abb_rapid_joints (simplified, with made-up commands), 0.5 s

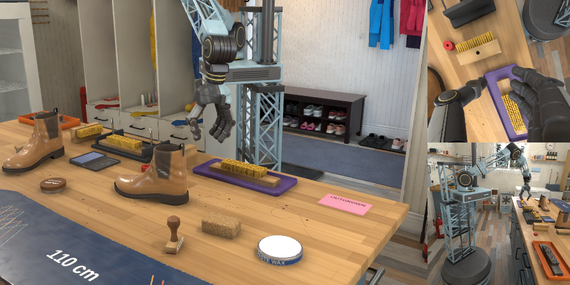R joints -49 56 39 83 -45 65 -94, 331 700 122, 11 -15 -98, -96 -26 -7, 48, tips 0 -37 175, 30 35 179, 0 35 178, -30 34 178. Torso joints 634. Base. Camera 648 2029 530, -23 -92 -31, -97 25 -1
MoveAbsJ [-48.7,55.6,38.7,82.7,-44.7,64.7,-94.5], v10, fine, tool0;
g_MoveTo 48.3;
Set_thumb [0.0,-36.7,175.3];
Set_index [30.3,34.9,178.6];
Set_middle [0.0,34.9,178.5];
Set_ring [-30.3,34.3,178.0];
Set_torso [634.2];
Set_base [0.0,0.0,0.0];

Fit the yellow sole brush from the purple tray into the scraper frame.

MoveAbsJ [-60.3,66.3,40.9,63.2,-47.4,75.6,-113.6], v300, fine, tool0;
g_MoveTo 48.2;
Set_thumb [0.0,-36.6,175.2];
Set_index [30.3,35.0,178.6];
Set_middle [0.0,34.9,178.4];
Set_ring [-30.3,34.4,177.9];
